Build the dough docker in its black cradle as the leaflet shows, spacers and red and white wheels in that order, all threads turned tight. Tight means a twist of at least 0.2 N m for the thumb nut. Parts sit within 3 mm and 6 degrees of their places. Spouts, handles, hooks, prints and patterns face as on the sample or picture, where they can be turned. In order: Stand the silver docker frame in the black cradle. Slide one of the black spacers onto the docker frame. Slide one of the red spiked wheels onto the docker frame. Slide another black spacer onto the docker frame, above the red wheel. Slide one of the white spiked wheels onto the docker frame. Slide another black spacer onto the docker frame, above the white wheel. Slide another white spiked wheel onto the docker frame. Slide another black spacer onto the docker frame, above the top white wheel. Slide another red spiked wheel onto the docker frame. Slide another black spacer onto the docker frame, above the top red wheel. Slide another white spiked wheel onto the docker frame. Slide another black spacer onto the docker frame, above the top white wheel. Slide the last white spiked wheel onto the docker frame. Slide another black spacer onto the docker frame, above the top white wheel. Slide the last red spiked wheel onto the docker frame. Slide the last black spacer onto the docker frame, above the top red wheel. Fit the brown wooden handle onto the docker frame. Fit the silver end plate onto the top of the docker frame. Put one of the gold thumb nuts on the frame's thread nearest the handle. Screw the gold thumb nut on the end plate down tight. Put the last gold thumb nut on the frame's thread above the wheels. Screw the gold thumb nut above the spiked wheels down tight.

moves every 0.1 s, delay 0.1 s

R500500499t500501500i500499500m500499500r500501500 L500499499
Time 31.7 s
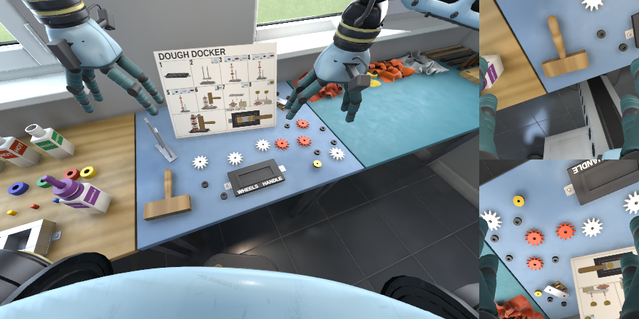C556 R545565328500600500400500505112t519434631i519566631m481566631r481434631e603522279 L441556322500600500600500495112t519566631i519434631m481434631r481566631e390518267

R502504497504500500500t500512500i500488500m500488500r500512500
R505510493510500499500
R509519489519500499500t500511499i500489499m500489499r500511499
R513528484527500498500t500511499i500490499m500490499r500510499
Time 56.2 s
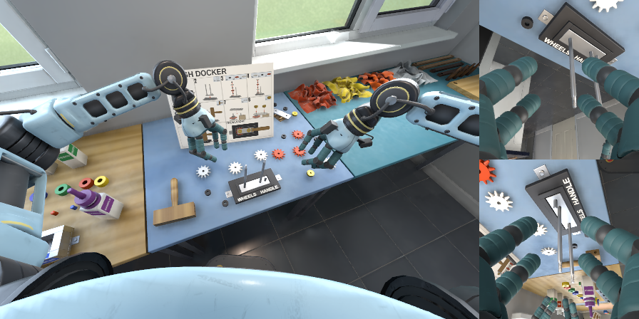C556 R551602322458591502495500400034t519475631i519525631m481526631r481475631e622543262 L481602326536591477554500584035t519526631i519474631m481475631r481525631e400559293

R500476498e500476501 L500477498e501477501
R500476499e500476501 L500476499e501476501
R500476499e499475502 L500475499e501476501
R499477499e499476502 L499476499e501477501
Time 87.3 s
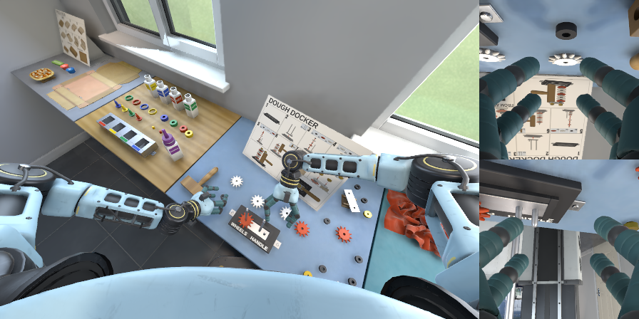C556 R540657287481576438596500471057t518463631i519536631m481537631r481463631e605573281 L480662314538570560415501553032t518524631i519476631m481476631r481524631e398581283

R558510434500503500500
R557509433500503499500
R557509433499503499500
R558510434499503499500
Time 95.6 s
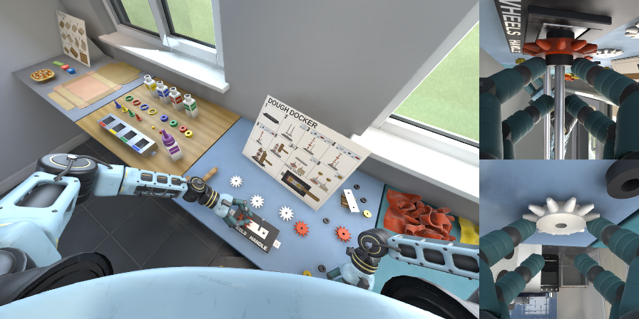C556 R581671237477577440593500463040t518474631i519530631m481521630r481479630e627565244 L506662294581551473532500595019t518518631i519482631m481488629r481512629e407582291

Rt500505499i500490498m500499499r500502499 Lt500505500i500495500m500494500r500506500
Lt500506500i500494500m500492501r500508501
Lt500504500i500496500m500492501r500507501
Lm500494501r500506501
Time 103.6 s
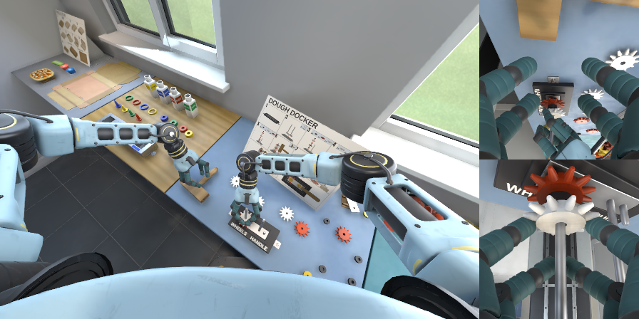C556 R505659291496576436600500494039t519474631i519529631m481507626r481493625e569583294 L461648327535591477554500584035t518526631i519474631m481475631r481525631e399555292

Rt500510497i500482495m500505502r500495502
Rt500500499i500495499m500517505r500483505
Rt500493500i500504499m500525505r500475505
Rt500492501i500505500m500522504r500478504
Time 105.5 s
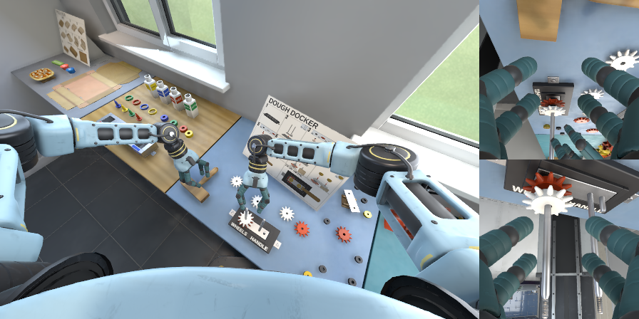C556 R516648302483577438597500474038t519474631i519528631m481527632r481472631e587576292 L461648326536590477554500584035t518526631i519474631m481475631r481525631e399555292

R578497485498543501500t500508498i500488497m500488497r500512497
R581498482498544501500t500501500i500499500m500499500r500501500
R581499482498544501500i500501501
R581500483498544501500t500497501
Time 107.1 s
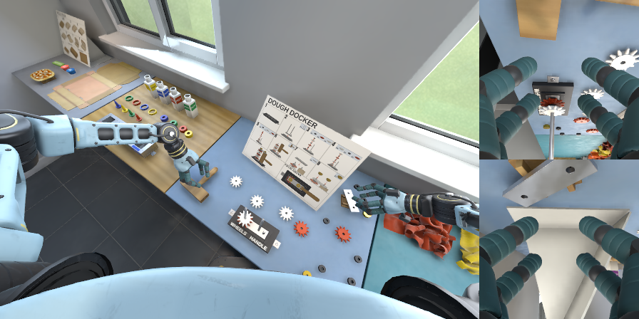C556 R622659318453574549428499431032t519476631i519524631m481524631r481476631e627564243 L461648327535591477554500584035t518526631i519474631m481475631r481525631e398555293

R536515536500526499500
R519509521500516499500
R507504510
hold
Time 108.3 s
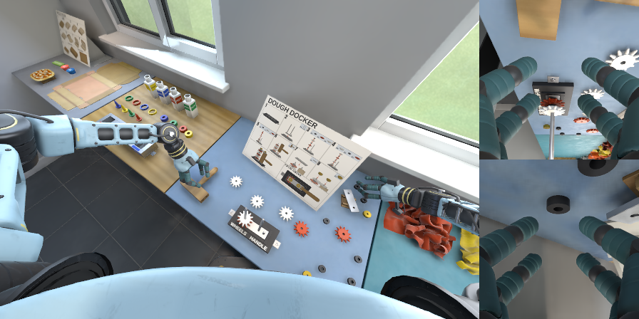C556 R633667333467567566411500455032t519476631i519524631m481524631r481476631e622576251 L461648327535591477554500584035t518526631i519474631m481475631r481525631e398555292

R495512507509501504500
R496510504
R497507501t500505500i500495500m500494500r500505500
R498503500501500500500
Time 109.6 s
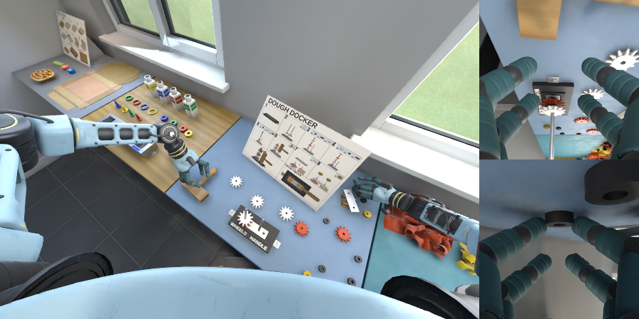C556 R632671335464559573410500456019t519483630i519518631m481513630r481485630e618584254 L461648327535591477554500584035t518526631i519474631m481475631r481525631e398555293

R498493498
R495485494500497500500
R489477488500493500500
R478470476501485500500
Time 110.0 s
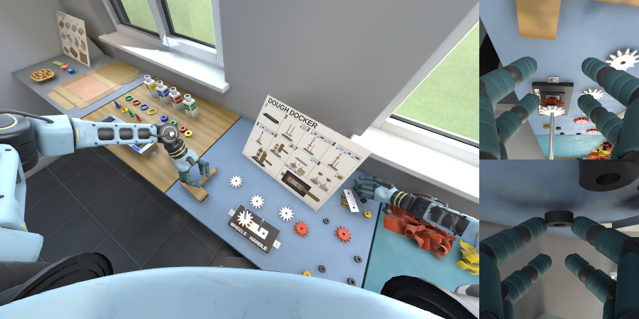C556 R630667334462559571412500453019t519483630i519518631m481513630r481485630e621579251 L461648327535591477554500584035t518526631i519474631m481475631r481525631e398555292

R466467465501477500500
R454466454500469500500
R445467449500463500500
R438468448500460500500
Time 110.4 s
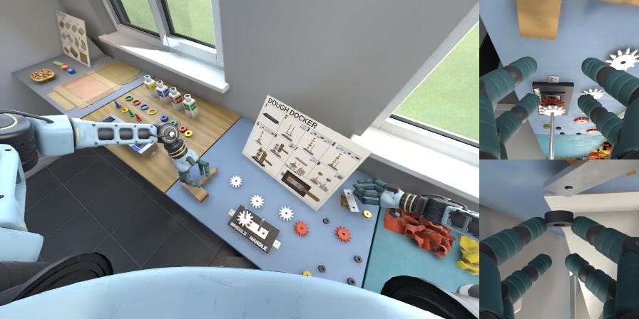C556 R616656320442559556431501428019t519483630i519517631m481513630r481485630e627566242 L461648327535591477554500584035t518526631i519474631m481475631r481525631e398555293

R433469451500458501500
R428470458499456501500
R425471465499454501500
R421473472499453501500
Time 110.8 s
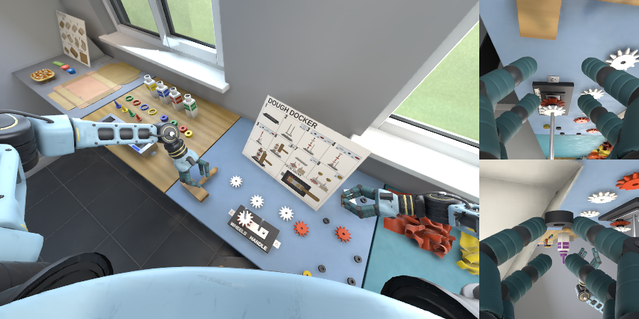C556 R591646304422559520475500403019t519483630i519518631m481513630r481485630e628560238 L461648327535591477554500584035t518526631i519474631m481475631r481525631e398555293

R419474479500452500500
R417476485500451500500e492519540
R416477490500451500500e486522554
R415478493500451500500
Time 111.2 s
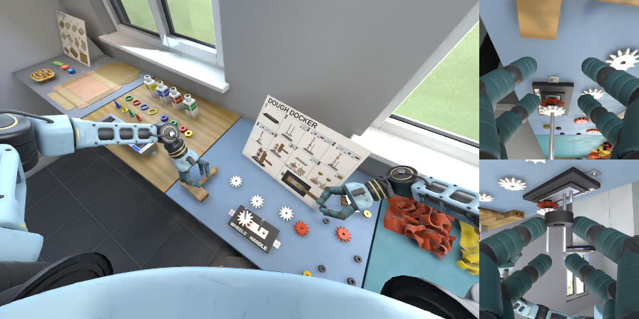C556 R563637296423559475532500405019t519483630i519517631m481513630r481485630e626564249 L461648327535591477554500584035t518526631i519474631m481475631r481525631e398555293

R415478495500451500500
R415479496500451499500
R414480497500451499500
R413481497501452500500e414513582
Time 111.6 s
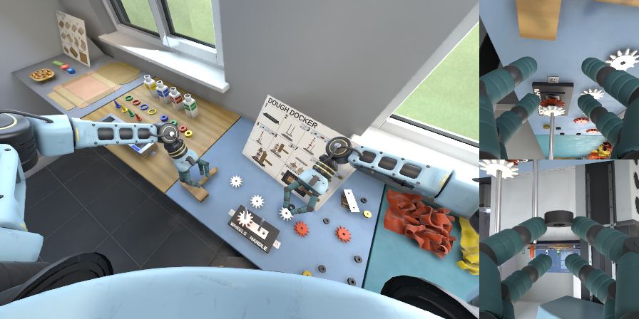C556 R534630294451559435580500440019t519483630i519517631m481513630r481485630e610573276 L461648327535591477554500584035t518526631i519474631m481475631r481525631e398555292

R415482497501453500500
R427484496501460500500
R443488495501469500500
R466493496501482501500
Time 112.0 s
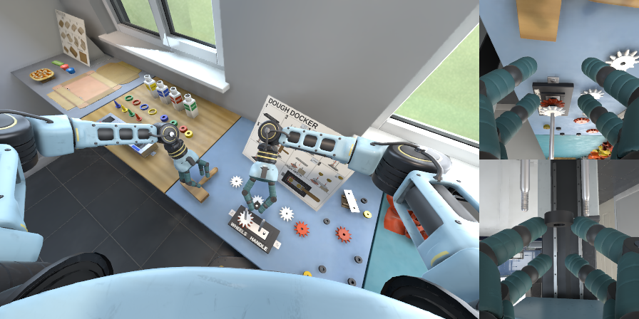C556 R509625292489559420599499486019t519483630i519517631m481513630r481485630e578575296 L461648326535591477554500584035t518526631i519474631m481475631r481525631e399555292

hold
R498499498
hold
hold
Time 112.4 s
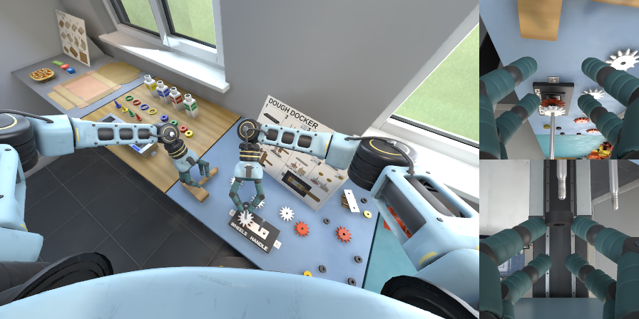C556 R505624292494559420600500493019t519483630i519517631m481513630r481485630e572575297 L461648327535591477554500584035t518526631i519474631m481475631r481525631e399555292

hold
hold
R500500498
hold
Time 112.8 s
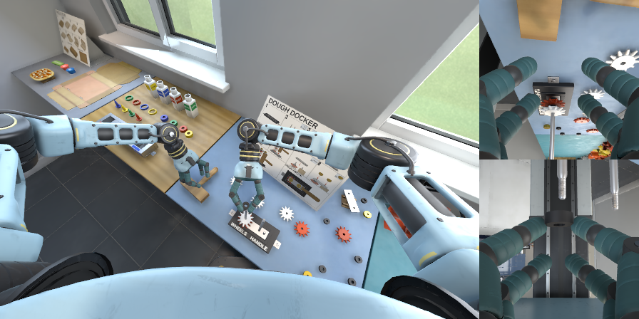C556 R505624292494559420600500493019t519483630i519517631m481513630r481485630e572575297 L461648327535591477554500584035t518526631i519474631m481475631r481525631e399555292

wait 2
R501502498
R502505498
R503507498
R502508498
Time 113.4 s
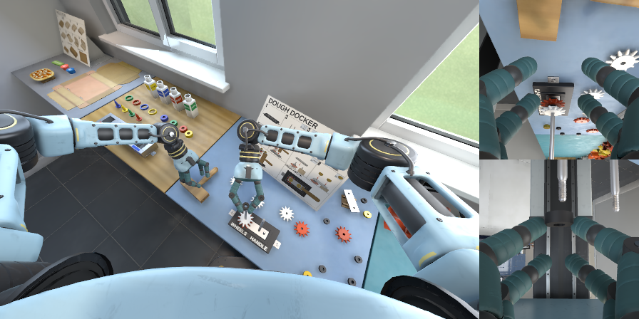C556 R505626292494559420600500493019t519483630i519517631m481513630r481485630e572576297 L461648327535591477554500584035t518526631i519474631m481475631r481525631e399555292

R502508499
R501508499
hold
R501502499500500499500
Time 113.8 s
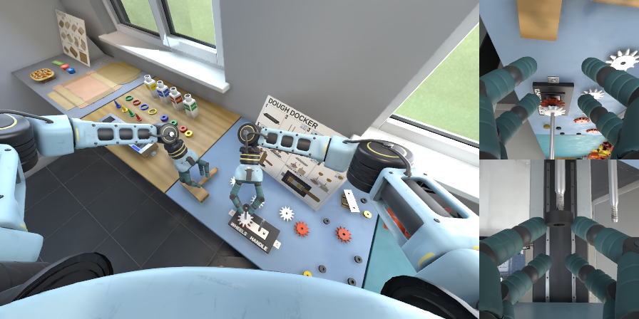C556 R505628292494559419600500493019t519483630i519517631m481513630r481485630e572577297 L461648327535591477554500584035t518526631i519474631m481475631r481525631e399555292

hold
hold
hold
hold
hold
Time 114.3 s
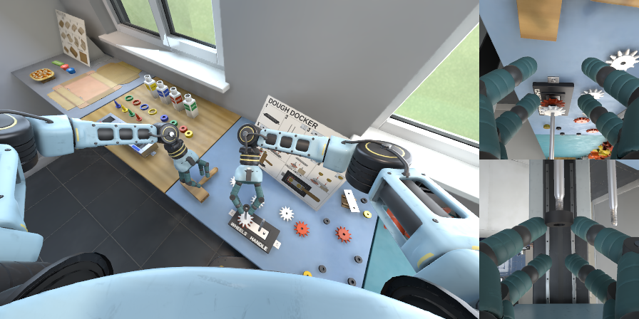C556 R505629292495559419600499493019t519483630i519517631m481513630r481485630e571577297 L461648327535591477554500584035t518526631i519474631m481475631r481525631e399555292

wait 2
R501504498
R501510498
R501521498
R501532499
R501542499
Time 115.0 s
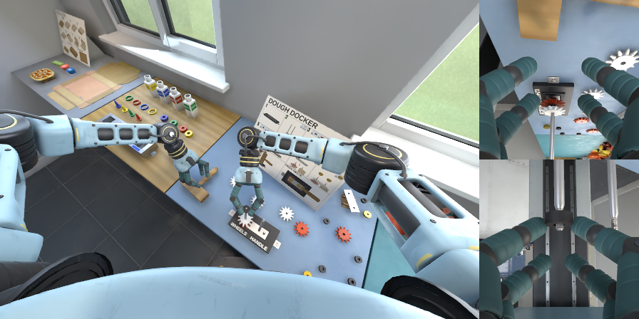C556 R505634292495559419600500493019t519483630i519517631m481513630r481485630e570579296 L461648327535591477554500584035t518526631i519474631m481475631r481525631e399555292

R501548499
R501548499
R501543498
R501532498
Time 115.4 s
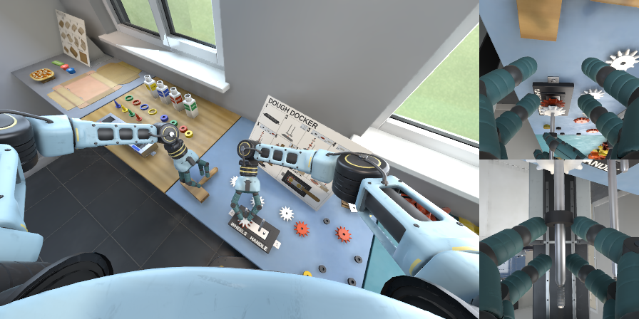C556 R505650292495558419600499493019t519483630i519518631m481513630r481485630e563586293 L461648327535591477554500584035t518526631i519474631m481475631r481525631e399555292

R501522498
R502512499
Rt500501500
R501501500i500499500
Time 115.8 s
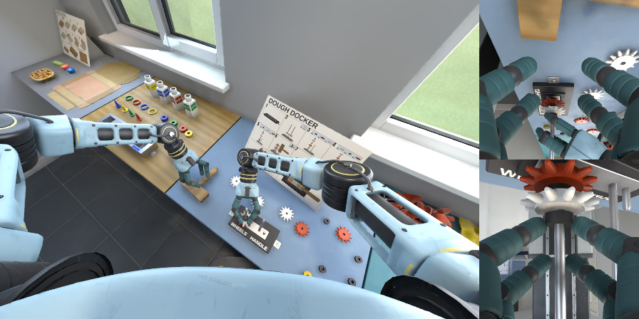C556 R506658291495559419600499493019t519483630i519518631m481513630r481485630e560589292 L461648327535591477554500584035t518526631i519474631m481475631r481525631e399555292

Rt500499500i500501500m500501500r500499500
Rt500497500i500504500m500504500r500496500
R501499499t500495500i500506500m500506500r500494500
Rt500495500m500509500r500493500
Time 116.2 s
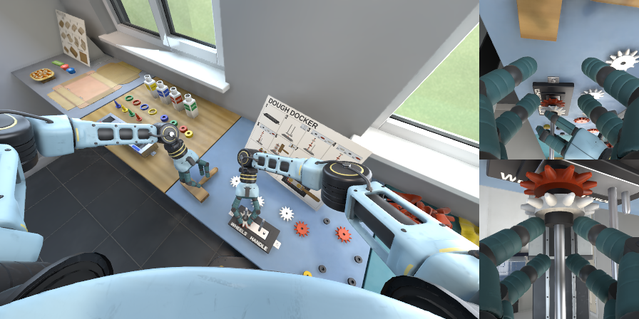C556 R506658292495559419600499493025t519480631i519521631m481516630r481482630e560589292 L461648327535591477554500584035t518526631i519474631m481475631r481525631e399555292

Rr500495501
Rm500505501r500496501
hold
hold
R501495500m500501500
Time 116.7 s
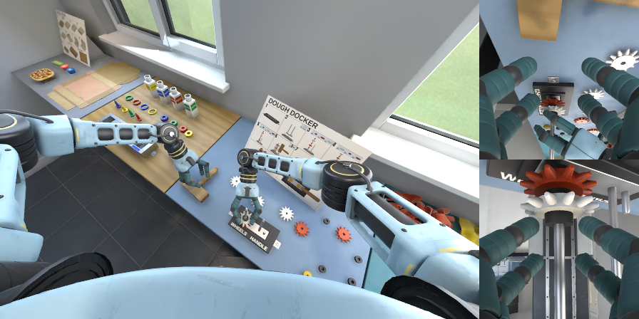C556 R506658292495559419600499493031t519476631i519524631m481523631r481477631e560589292 L461648327535591477554500584035t518526631i519474631m481475631r481525631e399555292

R501489504 L503500498t500505500i500494500m500494500r500506500
R502481512 L515503496500503499500t500511500i500488500m500488500r500512500
R504476520500501500500r500499500 L530508493499506498500
R512476525500507500500t500499500 L551514490497510496500i500493500
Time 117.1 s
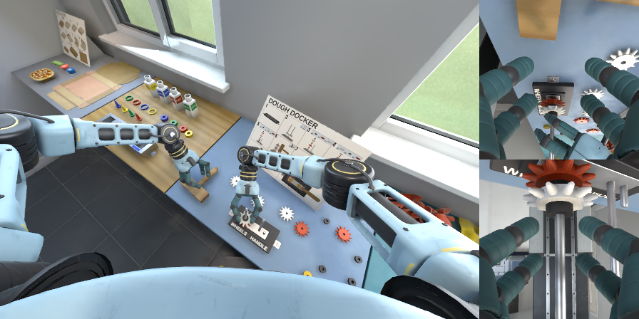C556 R506653295495559420600499493031t519476631i519524631m481524631r481477631e560586293 L464649326536590476556500583049t518533632i519467631m481468631r481532631e402556294

R522480524501515500500 L567519487496513495500
R539490515502529500500 L578522485496515495500
R553500503502542500500 L583522483496516495500
R566508491502554500500 L584522482496516495500
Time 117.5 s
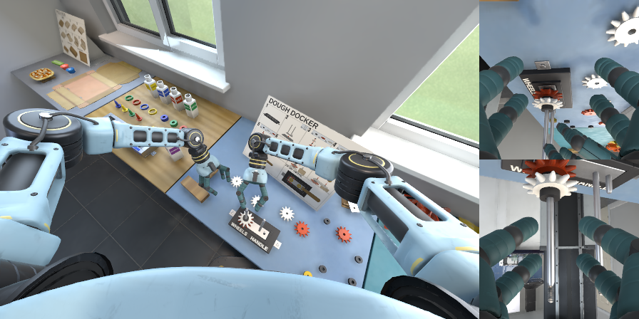C556 R514648302477561424595499470032t519475631i519524631m481524631r481476631e581584291 L487656322536587466568501573057t518537631i519463631m481463631r481537631e421566302

R572512484502561499500e612488428 L581522482496515495500
R574515481501564498500 L568518485496513496500
R574516480501565498500 L552514488497510496500
R573516481500565497500 L530508492
